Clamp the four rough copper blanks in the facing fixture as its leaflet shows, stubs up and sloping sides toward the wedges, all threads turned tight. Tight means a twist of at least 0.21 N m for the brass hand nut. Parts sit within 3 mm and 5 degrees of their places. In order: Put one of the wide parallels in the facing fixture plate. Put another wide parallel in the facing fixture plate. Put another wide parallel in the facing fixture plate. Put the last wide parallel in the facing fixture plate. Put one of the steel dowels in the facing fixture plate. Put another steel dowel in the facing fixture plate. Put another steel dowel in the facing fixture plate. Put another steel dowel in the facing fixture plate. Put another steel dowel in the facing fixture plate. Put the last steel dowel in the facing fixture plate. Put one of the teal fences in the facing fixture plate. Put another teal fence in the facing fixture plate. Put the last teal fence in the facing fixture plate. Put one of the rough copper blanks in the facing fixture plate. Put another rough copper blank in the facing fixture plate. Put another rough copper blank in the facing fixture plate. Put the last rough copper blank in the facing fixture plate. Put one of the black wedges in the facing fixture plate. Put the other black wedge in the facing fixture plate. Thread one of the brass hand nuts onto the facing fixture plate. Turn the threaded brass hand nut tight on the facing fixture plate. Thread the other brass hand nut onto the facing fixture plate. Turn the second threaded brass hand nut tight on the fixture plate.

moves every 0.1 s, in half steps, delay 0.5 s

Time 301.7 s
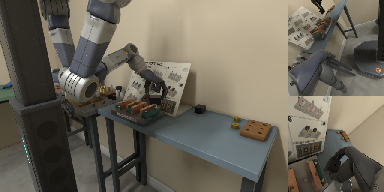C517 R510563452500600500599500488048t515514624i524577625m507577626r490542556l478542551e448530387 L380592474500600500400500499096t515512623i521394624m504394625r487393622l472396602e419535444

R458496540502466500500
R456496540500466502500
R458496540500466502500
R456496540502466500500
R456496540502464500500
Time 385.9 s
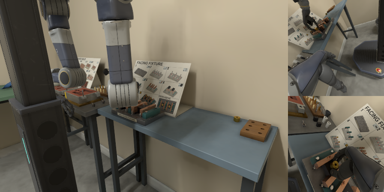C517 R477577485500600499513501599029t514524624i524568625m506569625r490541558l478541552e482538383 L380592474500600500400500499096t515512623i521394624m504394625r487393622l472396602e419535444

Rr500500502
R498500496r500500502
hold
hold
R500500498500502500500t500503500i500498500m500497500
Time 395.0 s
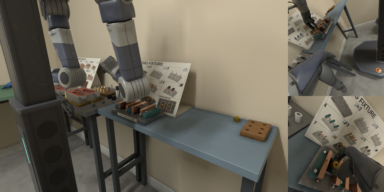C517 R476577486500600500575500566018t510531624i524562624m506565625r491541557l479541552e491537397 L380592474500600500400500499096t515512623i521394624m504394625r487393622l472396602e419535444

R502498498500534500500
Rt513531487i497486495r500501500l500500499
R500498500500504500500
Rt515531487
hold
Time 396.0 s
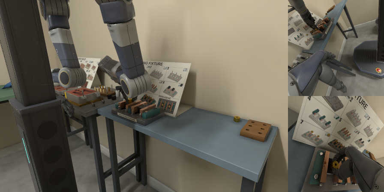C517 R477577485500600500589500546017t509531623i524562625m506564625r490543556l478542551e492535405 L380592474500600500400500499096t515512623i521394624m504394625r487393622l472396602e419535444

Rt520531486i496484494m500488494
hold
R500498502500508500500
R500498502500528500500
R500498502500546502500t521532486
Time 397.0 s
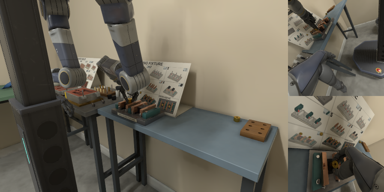C517 R477577485501600500598499518016t508531623i525563625m505561624r490543556l478542551e490533413 L380592474500600500400500499096t515512623i521394624m504394625r487393622l472396602e419535444

Rt506508498i499495499m500499500
R501496514502498500500t500499500i500501500m500501500
Rt501498500i500502500m500502500
R499498514504492500500t501497500i500503500m500503500
R499498512504460502500t502497500i500504500m500504500e520510473
R498500506500426502500t505493500i500506500m501509501r500499502l500499504
R496500500500410500500t506493501i500503500m501510502r500498506l500499503
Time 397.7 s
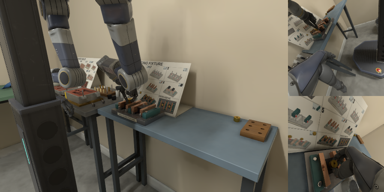C517 R477577484500600499600500503013t510533623i523565625m505556622r490543556l478542551e489531417 L380592474500600500400500499096t515512623i521394624m504394625r487393622l472396602e419535444

R496500494500408500500t507494501m502511502r500500505l501498506
R496500492500408500500t503499501m501504502r500499503l501500503
R494500494502408500500t500501500r500500502l500501503
R496498496502414500500t499502500m500498500r500500502l500500502
R498498498502420500500r500500502l500500502
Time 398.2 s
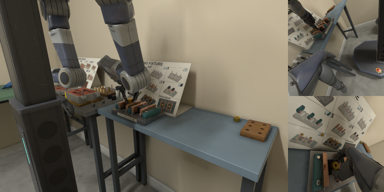C517 R477577486500600500595500532027t510525624i523570625m505564623r490542557l478541551e492534410 L380592474500600500400500499096t515512623i521394624m504394625r487393622l472396602e419535444

R500498498502444500500r500500502
Rr500500502l501500501
Ri501501500r500500502
Rr500499501l500499501
Rt500502500i500499500m500499500r500499501l500499501
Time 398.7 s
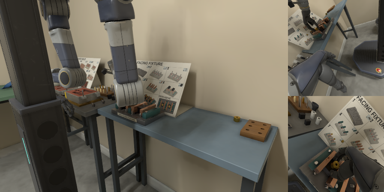C517 R476577485500600499538501593035t515522624i523571625m506572626r490541563l478541557e485538386 L380592474500600500400500499096t515512623i521394624m504394625r487393622l472396602e419535444

R500500500t500505500i500495500m500495500
R498500500500502500500t500505500
R496500500500504500500t500505500i500495500m500495500
R498500498500506500500t500505500i500495500m500495500
R500500498500506500500t500502500i500495500m500495500
R500500498500506500500t500499500i500495500m500500499
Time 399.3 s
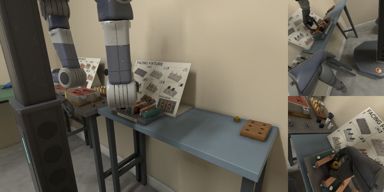C517 R476576485500600500514500599034t515522624i524571625m506571625r490540566l478539559e482538383 L380592474500600500400500499096t515512623i521394624m504394625r487393622l472396602e419535444

R500500498500506500500i500495500
R498500498500504500500t500505499i500499500m500497499
R498500498500502500500t501517495i499493497m500491497r500500498l501500498
Rt502525492i498489496m499487496r500500497
Ri498489496l501500497
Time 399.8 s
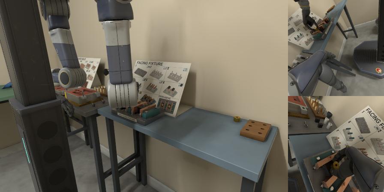C517 R476577485500600500518500598022t515528625i524563625m506565626r490540566l478539560e483538383 L380592474500600500400500499096t515512623i521394624m504394625r487393622l472396602e419535444

R500498498r500500497l501500497
Rr500500497
Rm500488495r500500497l500500498
Rr500500497l500500498
hold
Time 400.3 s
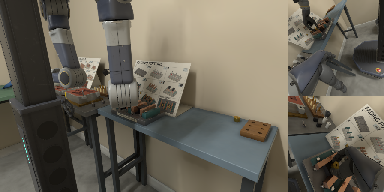C517 R476577485500600500521500598018t516530624i524561625m506564625r490540564l479539558e483538383 L380592474500600500400500499096t515512623i521394624m504394625r487393622l472396602e419535444

R502496498r500501497l500501498
hold
Rm500487495l500501498
Rt502526490i498489496m500486494r500501499
R502498498502504500500t502530487i497486494m500484492l500501499
R502498498502516500500t502531487m500483492r500501499l500501499
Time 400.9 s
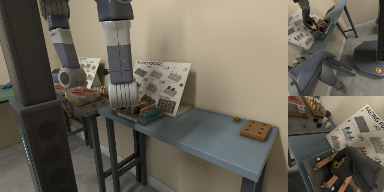C517 R476577485500600500521500598017t515530624i524560625m506564625r490540559l479539554e483538383 L380592474500600500400500499096t515512623i521394624m504394625r487393622l472396602e419535444

R502496498500528500500r499501499l500501499
R502496498500530500500i497487495r499501499
R504498498500530500500
R504496498500532500500
R506496498500528500500t507530487m497482492r500501500
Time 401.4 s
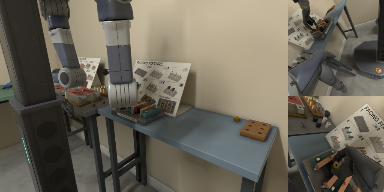C517 R476577485500600500524500597017t516531624i524560625m506564625r490541557l478541552e483538383 L380592474500600500400500499096t515512623i521394624m504394625r487393622l472396602e419535444

R506496496500516498500
Rt510531487i498490496m497481491
R508496496
Rt511530487
R508496496500506500500
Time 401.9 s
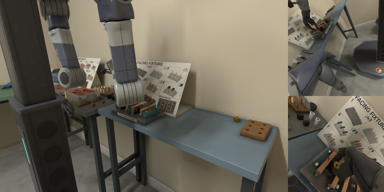C517 R476577486500600500549500587016t510531624i523559624m508565625r490542556l478542551e487538387 L380592474500600500400500499096t515512623i521394624m504394625r487393622l472396602e419535444

R508496496500518500500
R510496495500526500500t511530487m500480491
R510498495500530500500
R510498495498528500500
R510498493498518500500t513531487m500479490
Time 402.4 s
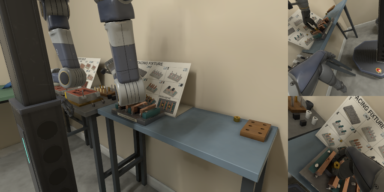C517 R476577486500600500553500585016t511531624i523558624m505565625r490543556l478542551e488538389 L380592474500600500400500499096t515512623i521394624m504394625r487393622l472396602e419535444

hold
hold
Rt514532487
R508498494498508498500
R508498494498522500500
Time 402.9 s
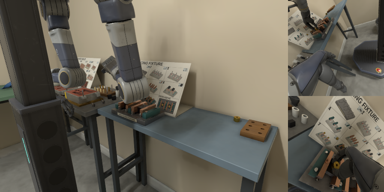C517 R476577486500600500568500573017t510530624i524558624m505566626r490543556l478542551e490537394 L380592474500600500400500499096t515512623i521394624m504394625r487393622l472396602e419535444

R508498494500530500500t515532486m496478489
R508498494500520500500
hold
Rt517533485m500481490
hold
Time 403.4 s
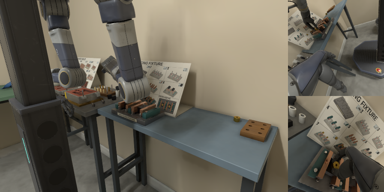C517 R476577486500600500571500570017t511530624i524558624m509566625r490543556l478542551e491537395 L380592474500600500400500499096t515512623i521394624m504394625r487393622l472396602e419535444

Rt512522493i498493498m500487495
Rt502505499i499498499m499497499
Rt499499500i499500500m499501500
Rt500498500i499502500m499502500
Rt500498500i500502500m499504500
Rt501496499i500505499m499506500r500500501l500500501
Rt503492500i500512500m500508500r500499502l500499504
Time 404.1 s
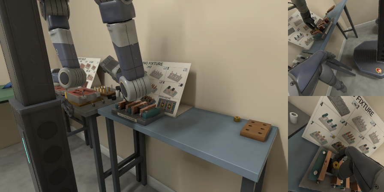C517 R477576486500600501578500563017t511530624i525559625m506564625r490543556l478542551e492536399 L380592474500600500400500499096t515512623i521394624m504394625r487393622l472396602e419535444

Rt504494500i499510500m501505500r500498506l500499503
Rt503497500r500499504l501498505
Rt502500500l501500503
Rt501501500m501500500r500500502l500500503
Rl500500502
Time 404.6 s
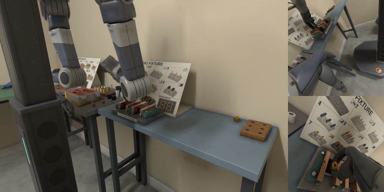C517 R478576485500600500579500561026t510525624i525563625m505568625r490543556l478542551e492536399 L381592474500600500400500499096t515512623i521394624m504394625r487393622l472396602e419535444

Rr500500502
Rr500500502
R500494496500502500500r500500502l501500501
R502476496r500500502
R511462491500504500500
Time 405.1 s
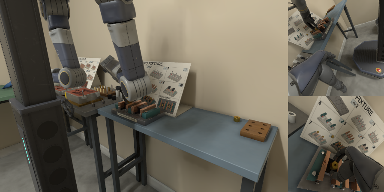C517 R477576485500600500579500561038t514520624i524573625m506573625r490541562l478540557e492536399 L380592474500600500400500499096t515512623i521394624m504394625r487393622l472396602e419535444

R533462474500506500500r500499501l500499501
R556470457500510500500r500499501
R573484446500512500500
R581496442500512498500
R585498443500512498500
R585498445500512500500
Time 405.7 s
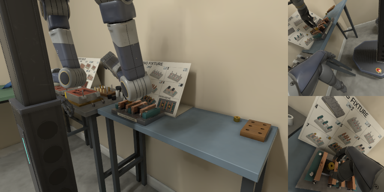C517 R479571484500600500580500559038t515520624i524573625m506573625r490541565l479540559e492536399 L380592474500600500400500499096t515512623i521394624m504394625r487393622l472396602e419535444

R585500447500512500500
R587500449500512498500
R587500449500512498500
R587500451500512498500
R591500453500512498500
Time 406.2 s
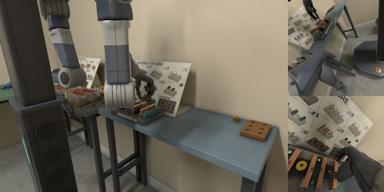C517 R501568469499600500586500550038t515520624i524573625m506573625r490540566l478539560e481538381 L380592474500600500400500499096t515512623i521394624m504394625r487393622l472396602e419535444

R590500457500514500500
R592498459500514500500
R594498461500512500500
R594500465500512500500
R594500469500512498500
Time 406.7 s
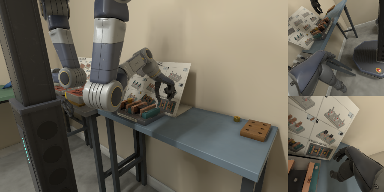C517 R525568456500600500592500540038t515520624i524573625m506573625r490540566l478539560e470536375 L380592474500600500400500499096t515512623i521394624m504394625r487393622l472396602e419535444

R596498471500512498500
R597498475500512498500
R597498481500512500500
R597498485500514500500
R599498491500514498500e579488522
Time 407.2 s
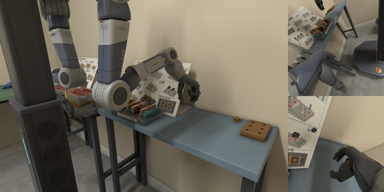C517 R551568445499600500596501529038t515520624i524573625m506573625r490540566l478539560e474537381 L380592474500600500400500499096t515512623i521394624m504394625r487393622l472396602e419535444

R598498499500512498500
R600500503500512498500
R594508511500512498500
R583530517500512498500
R565548518500510498500
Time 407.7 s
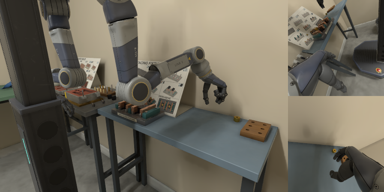C517 R579568440499600500599501517038t515520624i524573625m506573625r490540566l478539560e490537390 L381592474500600500400500499096t515512623i521394624m504394625r487393622l472396602e419535444

R535552512500506498500
R510546505
R498530502
R496516502
R496508502
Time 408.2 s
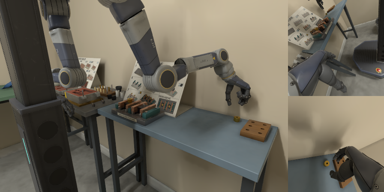C517 R605573443499600500600501506038t515520624i524573625m506573625r490540566l478539560e512531397 L381592474500600500400500499096t515512623i521394624m504394625r487393622l472396602e419535444

hold
hold
hold
hold
hold
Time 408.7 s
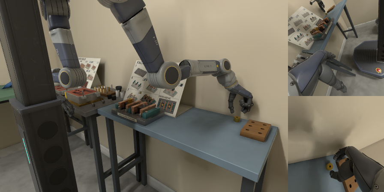C517 R608582444500600500600500504038t515520624i524573625m506573625r490540566l478539560e516528399 L380592474500600500400500499096t515512623i521394624m504394625r487393622l472396602e419535444

hold
R496498500
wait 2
R496510498
R496522498
R498532498
R498532500
R498524500
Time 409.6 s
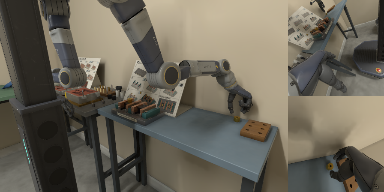C517 R608582444500600500600500504038t515520624i524573625m506573625r490540566l478539560e516528399 L381592474500600500400500499096t515512623i521394624m504394625r487393622l472396602e419535444

R498514498
R498506498
hold
hold
hold
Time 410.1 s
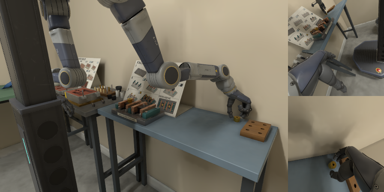C517 R607589444500600500600500504038t515520624i524573625m506573625r490540566l478539560e516528400 L381592474500600500400500499096t515512623i521394624m504394625r487393622l472396602e419535444

Rt500504500i500497500m500496500
hold
Rt500504500i500497500m500496500
Rt500504500i500497500m500496500
Rm500496500
Rt500503500i500497500m500496500
Rt500504500i500497500m500495500
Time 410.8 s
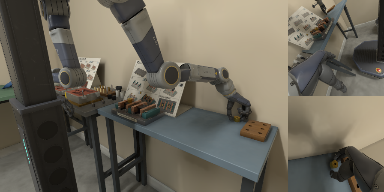C517 R607591444500600500600500504037t515521624i524573625m506572625r490540566l478539560e516528400 L381592474500600500400500499096t515512623i521394624m504394625r487393622l472396602e419535444

Rm500495500
Rt500499500i500497501m500501500
Ri500497501m500501500
Ri500496500
Rt501508499i499498499m500495499r500500499l501500499
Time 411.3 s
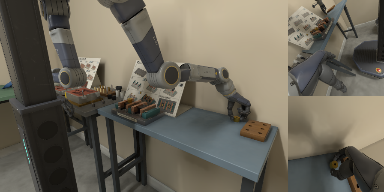C517 R607591444500600500600500504024t515527624i524567625m506565625r490540566l478539560e516528400 L381592474500600500400500499096t515512623i521394624m504394625r487393622l472396602e419535444

Rt502515496i499495497m500492497r500500497l501500497
Rt502519495i499494498m500491497
Ri499492498r500500497l501500497
Ri499491498m499492497r500500497l501500497
Rt501516495
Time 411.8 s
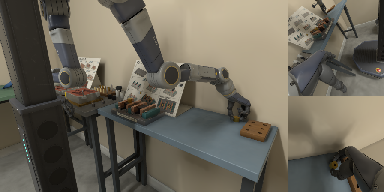C517 R607591444500600500600500504023t515526624i524564626m506565626r490540566l478539560e516528400 L381592474500600500400500499096t515512623i521394624m504394625r487393622l472396602e419535444

Rr500500497l500500498
Rr500501497l500500498
R500492500
R498480500
R498466500t501517495i498491497m500491496r500501498l500501499
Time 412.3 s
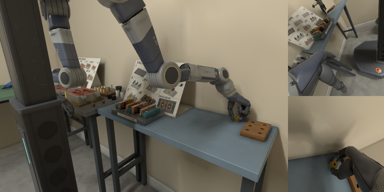C517 R607591444500600500600500504019t515530624i524564625m506562625r490540561l479539555e516528400 L381592474500600500400500499096t515512623i521394624m504394625r487393622l472396602e419535444

R498454498
R496444498500494500500t500518494i498490497l500501499
R492438500500484500500r499501499l500501499
R486442501500474500500
R478450505500466500500
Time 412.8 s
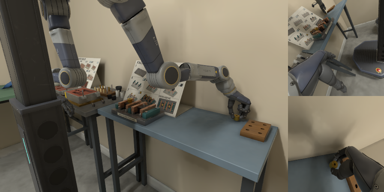C517 R607588444500600500600500504019t515530624i524564625m506562625r490541558l479539553e516528400 L381592474500600500400500499096t515512623i521394624m504394625r487393622l472396602e419535444

R470460504500464500500
R464466506500464500500
R460474508500462502500
R455482510500462502500
R454486507500464500500
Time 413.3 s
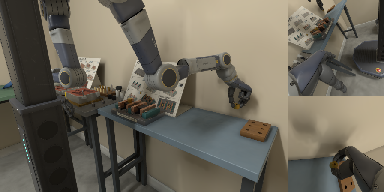C517 R606573444500600500598500519018t515530624i523564625m506562625r490542556l478541551e514530397 L381592474500600500400500499096t515512623i521394624m504394625r487393622l472396602e419535444

R451492509500464500500
R451496509500464500500
R451498509500462500500
R452498507500462502500
R452498507500464502500
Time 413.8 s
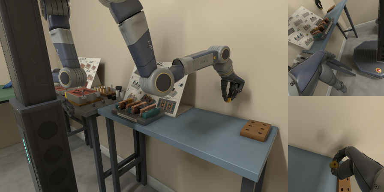C517 R595566447500600500585500552018t515530624i523564625m506562625r490542556l478541551e509532393 L381592474500600500400500499096t515512623i521394624m504394625r487393622l472396602e419535444

R451498509502464500500
R451498509502464500500
R451498509500464502500
R451500509500464502500
R451498509500462500500
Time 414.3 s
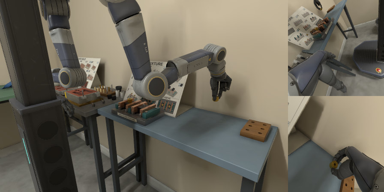C517 R582566449500600499562500579018t515530624i523564625m506562625r490542556l478541551e504534390 L381592474500600500400500499096t515512623i521394624m504394625r487393622l472396602e419535444

R451498509500462500500
R452500507500464500500
R452500507500464500500
R451498509500464500500
R451498509500464502500e506498494
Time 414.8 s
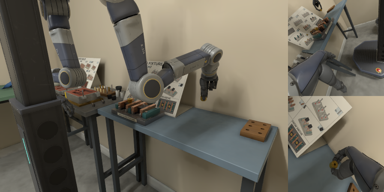C517 R569566452500600500531500595018t515530624i523564625m506562625r490542556l478541551e500535389 L381592474500600500400500499096t515512623i521394624m504394625r487393622l472396602e419535444

R451498509500464502500
R452498507500464500500
R449498509500462500500
R451498509500462500500
R453498509500464500500
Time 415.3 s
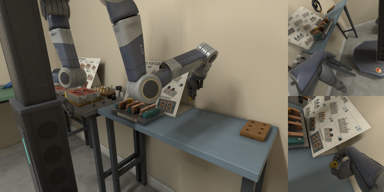C517 R555566455501600500496500600018t515530624i523564625m506562625r490542556l478541551e499536388 L381592474500600500400500499096t515512623i521394624m504394625r487393622l472396602e419535444

R451500509500464502500
R450500507500464502500
R452498507500464500500
R451498509500462500500
R451498509500464500500
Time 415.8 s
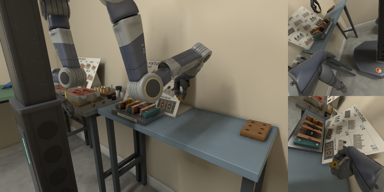C517 R542566458501600500461500592018t515530624i523564625m506562625r490542556l478541551e500536388 L381592474500600500400500499096t515512623i521394624m504394625r487393622l472396602e419535444

R451498509500464500500
R452498507500464500500
R452498507500464500500
R452498507500464502500
R451498509500462502500i499491497r500501499l500501499
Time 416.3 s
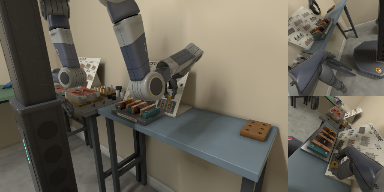C517 R529566461500600500431500573018t515530624i523564625m506562625r490542556l478541551e501535389 L381592474500600500400500499096t515512623i521394624m504394625r487393622l472396602e419535444

R451498509500462500500
R451500509500464500500
R453500509500464500500
R454498507500464500500
R452500507500464500500
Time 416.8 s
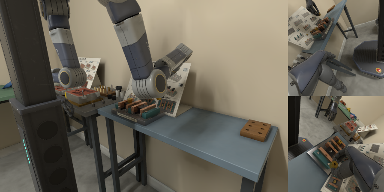C517 R515566463500600500410500544018t515530624i523564625m506562625r490542556l478541551e504534392 L380592474500600500400500499096t515512623i521394624m504394625r487393622l472396602e419535444

R458506508502470500500
R470516504502480502500
R482520501500490502500
R492516500
R498510498
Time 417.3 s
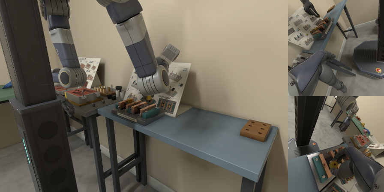C517 R502566466501600500400501510018t514530624i524564625m506562625r490543556l478542550e507532397 L380592474500600500400500499096t515512623i521394624m504394625r487393622l472396602e419535444

R500506498
R500502498
hold
hold
hold
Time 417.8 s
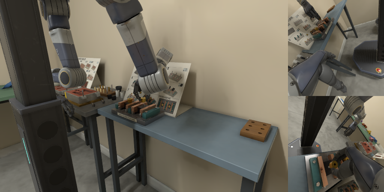C517 R497570467500600500400500496018t514530624i524564625m506562625r490543556l478542550e508532400 L380592474500600500400500499096t515512623i521394624m504394625r487393622l472396602e419535444

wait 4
R500500498500500498500
R500502500498500496500
R498504500
R500504498
R500504498
R498504498
R498506498
